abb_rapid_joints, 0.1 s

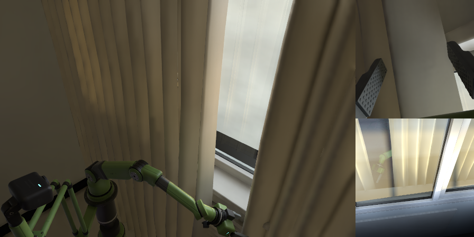R joints 32 57 51 39 46 -82, 655 -276 1030, 78 9 -62, -12 99 0, 86. Camera 383 -830 1892, 2 85 -52, 100 -2 0
MoveAbsJ [32.3,57.5,50.7,39.4,45.8,-82.5], vmax, fine, tool0;
g_MoveTo 86.2;

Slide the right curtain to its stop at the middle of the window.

MoveAbsJ [32.1,58.0,49.8,39.4,45.9,-82.3], vmax, fine, tool0;
g_MoveTo 52.0;
